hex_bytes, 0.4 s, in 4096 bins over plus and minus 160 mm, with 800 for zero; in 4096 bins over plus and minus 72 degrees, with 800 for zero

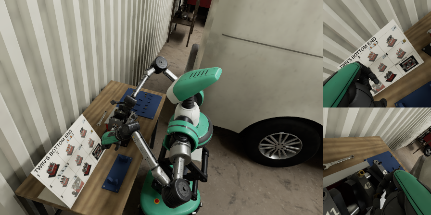R -117 936 1028, -1 100 0, -19 0 98, 1, tips 17 35 106, 19 56 108, 6 45 63, -10 43 56, -22 42 51. L -140 830 645, 0 100 -1, 97 0 -24, 22, tips 15 -21 124, 15 -72 125, 6 -43 74, -10 -40 66, -21 -39 60. Base. Camera 1112, 9 63 77, 99 -14 0

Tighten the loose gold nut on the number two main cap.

7F77ED7F67FB7FB9C4FFF800800800800800800800800800800800800800800800800800800800800800C4B800800800800800800800800800800800800800800800800800800
